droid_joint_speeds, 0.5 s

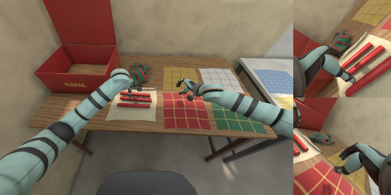R joints 46 59 -56 101 35 -34 76, 574 -184 906, 27 35 -90, 93 16 34, 31, tips 13 17 104, 17 62 105, 4 62 105. L joints 48 22 -35 89 47 -98 73, 574 89 891, 0 0 -100, -100 4 0, 77, tips 13 5 105, 18 -84 105, 4 -84 105. Torso joints 275. Base. Head 0 46. Camera 122 -1 1396, 63 0 -78, 0 -100 0

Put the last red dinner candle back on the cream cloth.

[0.00, 0.00, 0.00, -0.01, 0.00, 0.00, 0.00, 0.61, 0.000, 0.000, 0.000, 0.000, 0.000, 0.000, 0.000, 0.000, 0.000, -0.05, -0.10, -0.04, 0.12, -0.05, -0.18, 0.17, 0.05, 0.000, 0.000, 0.000, 0.000, 0.000, 0.000, 0.000, 0.000, 0.000, 0.000, 0.042, 0.059, -0.028, 0.00, 0.00]
